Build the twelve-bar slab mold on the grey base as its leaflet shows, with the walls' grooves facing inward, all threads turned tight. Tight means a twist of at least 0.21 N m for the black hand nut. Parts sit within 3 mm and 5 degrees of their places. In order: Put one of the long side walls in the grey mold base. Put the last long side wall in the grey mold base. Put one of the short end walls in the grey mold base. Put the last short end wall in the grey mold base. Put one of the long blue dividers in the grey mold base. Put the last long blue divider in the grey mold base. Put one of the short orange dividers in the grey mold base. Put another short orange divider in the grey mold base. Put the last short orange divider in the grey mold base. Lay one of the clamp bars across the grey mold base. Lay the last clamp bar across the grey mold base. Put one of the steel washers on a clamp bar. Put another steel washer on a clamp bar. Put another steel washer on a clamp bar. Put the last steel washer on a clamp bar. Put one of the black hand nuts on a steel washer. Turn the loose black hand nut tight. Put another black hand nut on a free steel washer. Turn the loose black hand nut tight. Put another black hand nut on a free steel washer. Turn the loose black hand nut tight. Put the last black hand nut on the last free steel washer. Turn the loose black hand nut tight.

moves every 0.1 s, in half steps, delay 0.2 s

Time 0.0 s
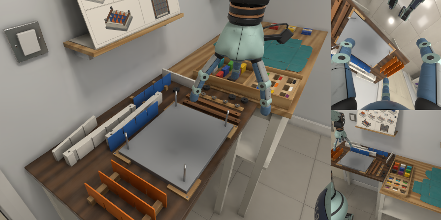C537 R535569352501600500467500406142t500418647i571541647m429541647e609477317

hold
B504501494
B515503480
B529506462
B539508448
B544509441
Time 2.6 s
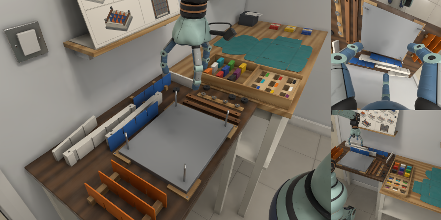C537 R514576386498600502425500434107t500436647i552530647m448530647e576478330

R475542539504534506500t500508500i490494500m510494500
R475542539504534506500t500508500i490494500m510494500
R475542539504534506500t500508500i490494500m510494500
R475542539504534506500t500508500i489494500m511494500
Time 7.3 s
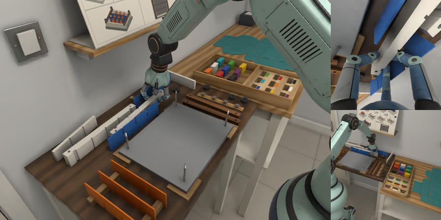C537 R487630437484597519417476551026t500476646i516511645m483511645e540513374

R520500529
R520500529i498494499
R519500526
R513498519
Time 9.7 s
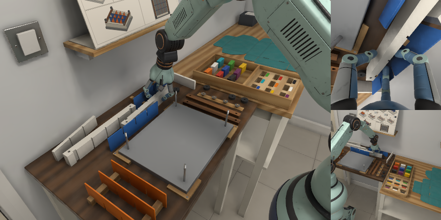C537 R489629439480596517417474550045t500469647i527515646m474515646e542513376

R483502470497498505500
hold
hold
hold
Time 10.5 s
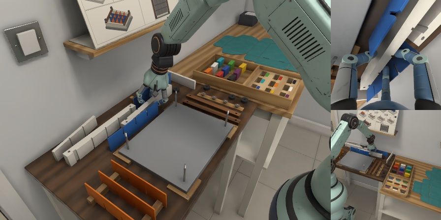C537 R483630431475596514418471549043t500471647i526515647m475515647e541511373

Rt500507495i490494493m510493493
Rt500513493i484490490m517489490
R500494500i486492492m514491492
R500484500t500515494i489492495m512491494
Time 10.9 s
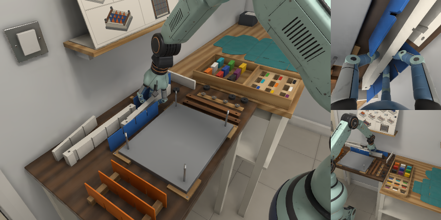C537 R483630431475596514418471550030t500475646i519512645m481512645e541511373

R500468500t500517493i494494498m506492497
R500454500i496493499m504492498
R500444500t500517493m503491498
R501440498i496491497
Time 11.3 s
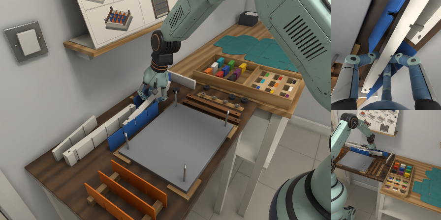C537 R483626431475596514418471549017t500476645i510509641m491509641e542510371

R503438499
R504438497498500499500i496491496m502490497
R515440483497500496500
R535452459496500494500t500518492i497490496m501489497
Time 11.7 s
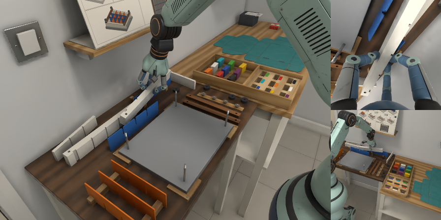C537 R483614431475596514418471549017t500476646i510508642m491509642e546504367

R554466437494502493500
R567480423493502490500
R572492417493502488500t500517492m500489497
R573496415491502487500
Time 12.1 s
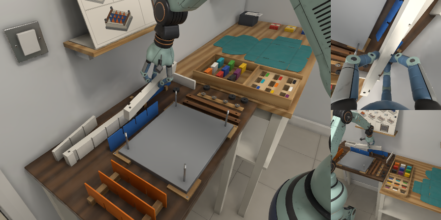C537 R490603423478597512417475551017t500476646i510508642m491509642e552495360

R573494415490504489500
R572494417492504489500i499490496m499489497
R572494417493502488500
R573494415491502487500
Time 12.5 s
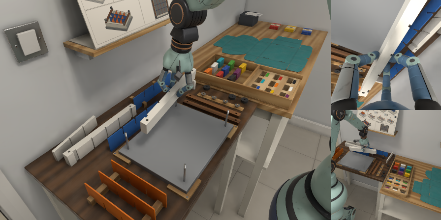C537 R507602404486599507417484553017t500475646i510508642m491508642e561486348

R572496417491502487500t500518492i500490498m499490499
R572496417491502487500
R561508431492502489500
R537526460494502493500
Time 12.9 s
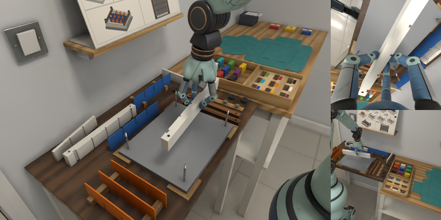C537 R523601385495600503417494555017t500475646i509507642m490507642e571480337

R516530481i501490497m498489498
R505516494
hold
Rt500519491i503490498
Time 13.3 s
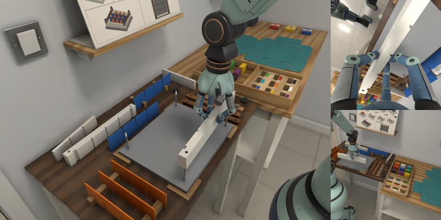C537 R532605375500600499417500557017t500475646i509507642m490507642e574479333

hold
R499500502497500501500t500517493i493495495m508494494
R499502502496500503500
R500504500496502505500
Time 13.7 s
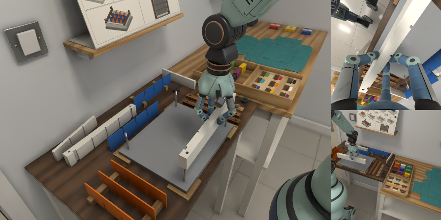C537 R532605375500600499418500557017t500475646i510507642m490507642e574479333

R501506498496502505500i494493496m505492496
R500504500
R500504500499500502500
R500504500
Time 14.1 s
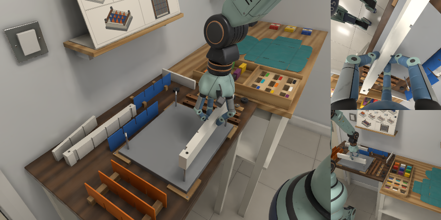C537 R532607375497600496418500557016t500476646i508509641m492509641e573479334

R500508500i496492496m504491496
R500510500
R500510500
R500508500
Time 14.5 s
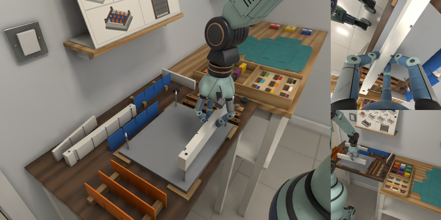C537 R532608375496600496418499557016t500476646i508509641m492509641e572480335

R502504501i496491496m503490497
hold
hold
R502496501
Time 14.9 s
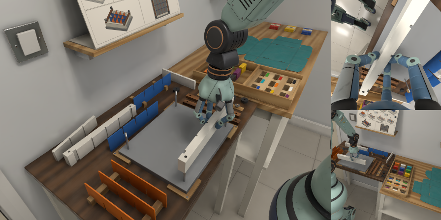C537 R532609375496600496418499557015t500476646i508508641m492509641e571480336

R502488501
R502484501
R501482503
R501486503i496491496m501490497
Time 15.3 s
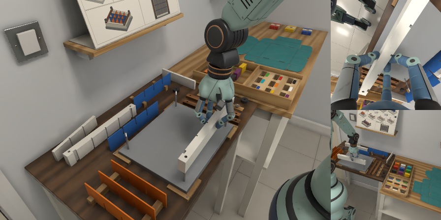C537 R532608375496600496418500557016t500476646i508508641m492508641e572480335

hold
hold
hold
R503500504495500502500t500517492
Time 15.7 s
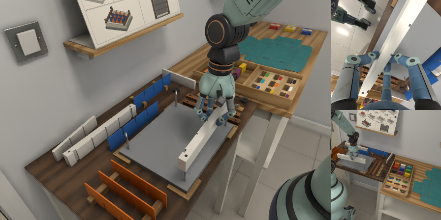C537 R532606375496600496418499557016t500475646i509508641m492508641e573479334

R503502504490502502500
R502502505488502503500
R502500505488502503500t500518492m500489498
R503500504
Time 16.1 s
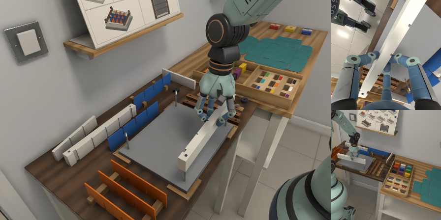C537 R532607375495599491419501558016t500475646i509508641m492508641e573479335

R502504501
R500506500498500499500
R500508500
R500512500
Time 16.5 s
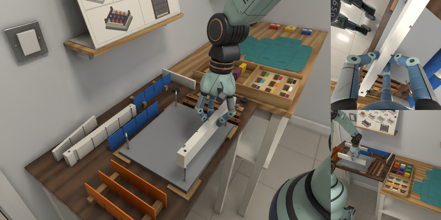C537 R532608375494599487419503559016t500475646i508508641m491508642e571480338

R500516500
Rt500517492i498491497m500489497
Rt500516493i496494497m506494495
hold
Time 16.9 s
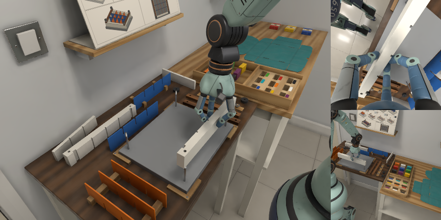C537 R532608375494599486419504559015t500476646i507508640m492508642e570481339

hold
R498502499t500515494i496493497m504493497
R498494499
R500490500
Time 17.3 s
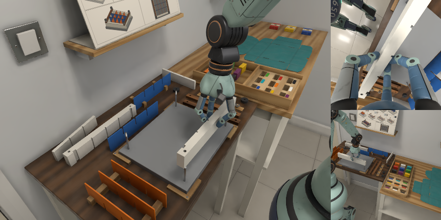C537 R532609375495599486419504559015t500476645i507509640m493509640e570481339

R500484500
Ri496491496m504491496
hold
hold
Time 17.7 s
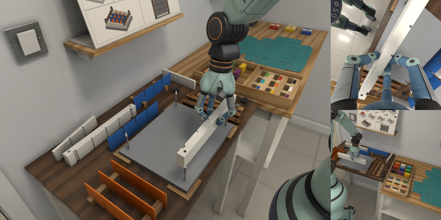C537 R532606375494599486419503559015t500476646i507509641m493509641e571480338

R500500500497498501500
R500502500495496502500
R500504500493496501500
R500506500493496501500
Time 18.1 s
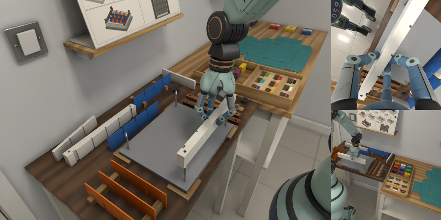C537 R532607375494599485419504558015t500476646i507509641m493509641e571480338

hold
R503504499
R503506499
R500510500i496493496m505492496
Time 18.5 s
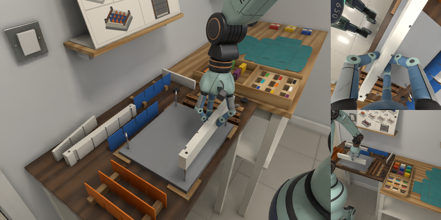C537 R532608375494598481417505556015t500476646i507509641m493509641e570481340

R500510500
R500510500
hold
hold
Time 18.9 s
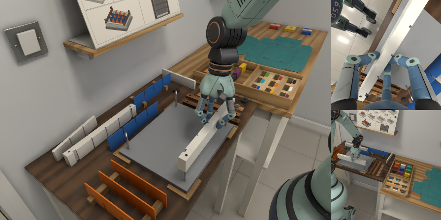C537 R532610375494598481417505556015t500476646i507509641m493509641e569482341

hold
R500502500497500501500
R499504502495500502500
R499506502
R500506500
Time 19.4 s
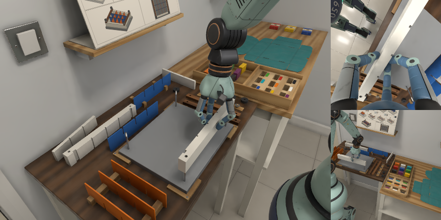C537 R532611375493598481417505556015t500476646i507509641m493509641e568482342

hold
R500500500
hold
R498498499
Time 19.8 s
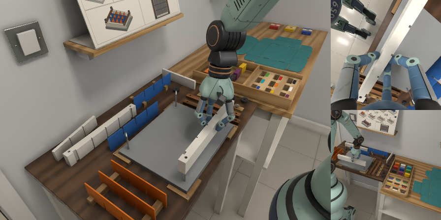C537 R532612375493598479417506556015t500476646i507509641m493509641e567483344

R499498497
R501500498
R503500499
R504500502
hold
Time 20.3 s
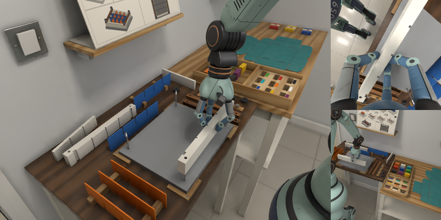C537 R532612375493598479417506556015t500476646i507509641m493509641e567483344

R501498503
R499498502
hold
R500500500
R500502500
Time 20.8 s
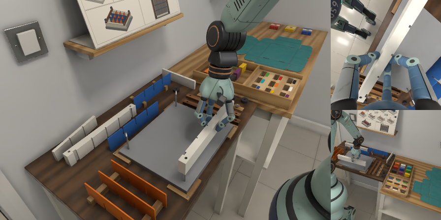C537 R532612375493598479417506556015t500476646i507509641m493509641e567483344

hold
hold
hold
R500516500
R500532500497500501500
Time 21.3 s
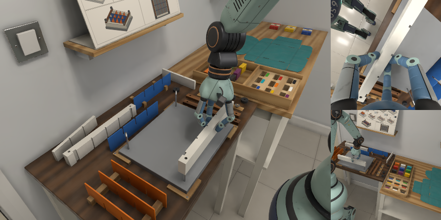C537 R532613375493598479417506556015t500476646i507509641m493509641e567483344

R502538501
R502536501
R501534498
R501528498
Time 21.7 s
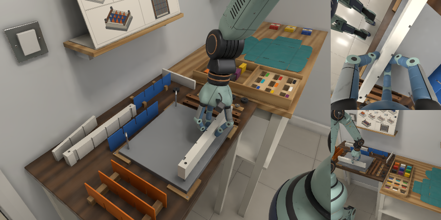C537 R532619375492597478417506556015t500476646i507509641m493509641e564485349

R500520500499500502500
R500512500
R502506501
hold
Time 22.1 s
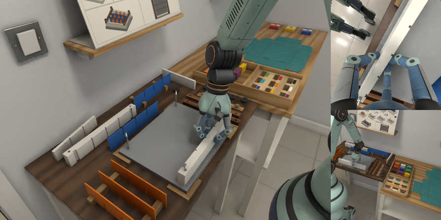C537 R532625375492597478417506556015t500476646i507509641m493509641e561488353

hold
Rt500511495i497495497m503494497
Rt500504499i499498499m501498499
Rt500499500i501500500m499501500
Rt500497500i503501500m497501500
Rt500495500i504502501m495502501
Rt500490500i517506504m483506504
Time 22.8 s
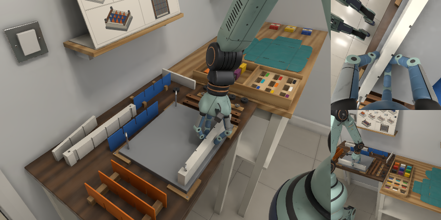C537 R532626375492597478417506556017t500475646i507510641m493510641e560489354

Rt500492500i521507505m479507505
Rt500496500i516505504m484505504
Ri508502502m492502502
hold
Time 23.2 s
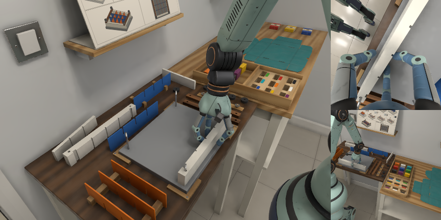C537 R532626375492597478417506556044t500466646i523516645m477516645e560489354

R500496500i501500501m499500501
R500478500
R496458500501500498500
R474448499504500497500
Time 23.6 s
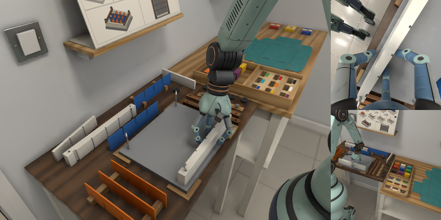C537 R532625375492597477417506556050t500467646i528517646m472517646e560489354

R447450500508500497500
R418464501514500493500
R398478501515500492500
R386484502517500492500
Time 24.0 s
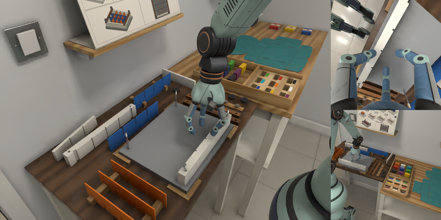C537 R525615375494598482417505556050t500467646i528517647m472517647e564485346

R386486502518500491500
R389486501518500491500
R387486500519500493500
R389486501519498493500
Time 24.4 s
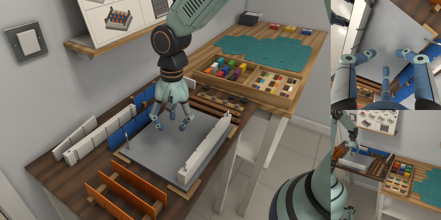C537 R501611376502600495418505556050t500467646i528517647m472517647e554488345

R389486501519498493500
R391488502517500492500
R393488503517500492500
R396498509516500494500
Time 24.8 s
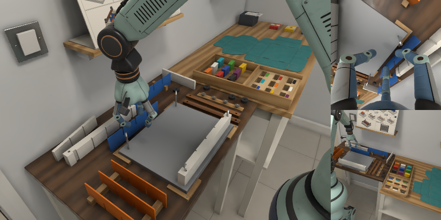C537 R476608377509599509417502556050t500467646i528517647m472517647e540496344

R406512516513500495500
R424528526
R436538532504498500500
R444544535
